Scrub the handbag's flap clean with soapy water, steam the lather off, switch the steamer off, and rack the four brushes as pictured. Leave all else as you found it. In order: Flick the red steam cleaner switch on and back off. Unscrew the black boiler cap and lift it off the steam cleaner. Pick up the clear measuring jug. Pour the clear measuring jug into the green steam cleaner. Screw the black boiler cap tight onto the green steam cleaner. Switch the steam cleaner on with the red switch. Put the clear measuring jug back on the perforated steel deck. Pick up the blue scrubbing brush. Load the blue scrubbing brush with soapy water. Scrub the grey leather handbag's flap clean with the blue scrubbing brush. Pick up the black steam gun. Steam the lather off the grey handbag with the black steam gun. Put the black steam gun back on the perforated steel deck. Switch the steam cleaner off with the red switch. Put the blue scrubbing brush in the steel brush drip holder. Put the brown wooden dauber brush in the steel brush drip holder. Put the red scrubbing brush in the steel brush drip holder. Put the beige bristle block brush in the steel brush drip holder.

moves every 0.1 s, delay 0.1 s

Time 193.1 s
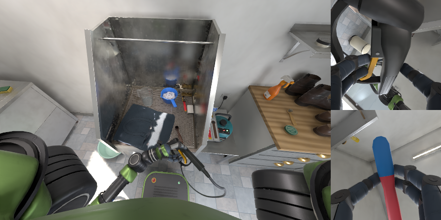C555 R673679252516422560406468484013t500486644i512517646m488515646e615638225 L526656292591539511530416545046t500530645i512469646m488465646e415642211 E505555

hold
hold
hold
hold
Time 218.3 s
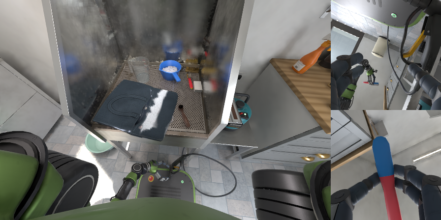C555 R673679252516422560406468484013t500486644i512517646m488515646e615638225 L506737276587542474512533594072t500545645i512456647m488456647e438649213 E505555

hold
hold
hold
hold
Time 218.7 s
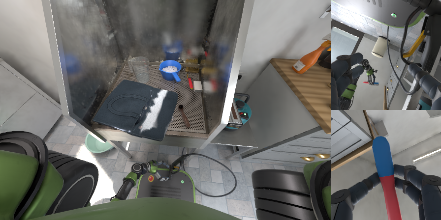C555 R673679252516422560406468484013t500486644i512517646m488515646e615638225 L505737276587542474512533594072t500545645i512456647m488456647e438649213 E505555

hold
hold
hold
hold
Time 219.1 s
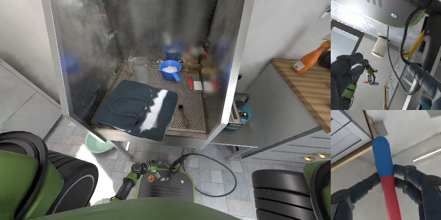C555 R673679252516422560406468484013t500486644i512517646m488515646e615638225 L505737276587542474512533594072t500545645i512456647m488456647e438649213 E505555

hold
hold
hold
hold
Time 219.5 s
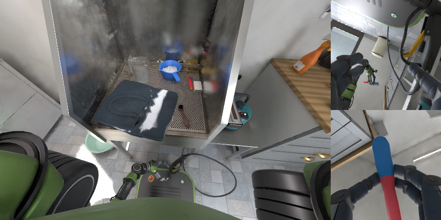C555 R673679252516422560406468484013t500486644i512517646m488515646e615638225 L505737276587542474512533594072t500545645i512456647m488456647e438649213 E505555

hold
hold
hold
hold
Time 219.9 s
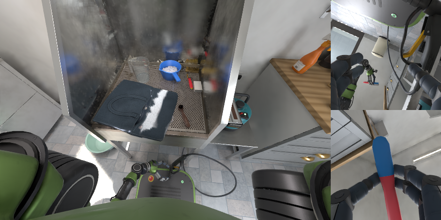C555 R673679252516422560406468484013t500486644i512517646m488515646e615638225 L505737276587542474512533594072t500545645i512456647m488456647e438649213 E505555

hold
hold
hold
hold
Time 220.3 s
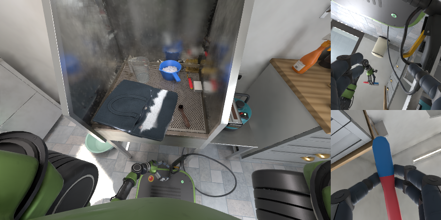C555 R673679252516422560406468484013t500486644i512517646m488515646e615638225 L505737276587542474512533594072t500545645i512456647m488456647e438649213 E505555

hold
hold
hold
hold
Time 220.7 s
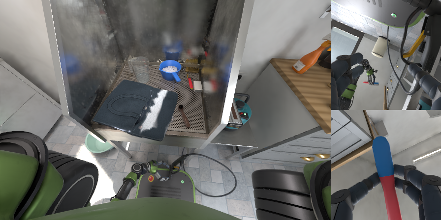C555 R673679252516422560406468484013t500486644i512517646m488515646e615638225 L505737276587542474512533594072t500545645i512456647m488456647e438649213 E505555

hold
hold
hold
hold
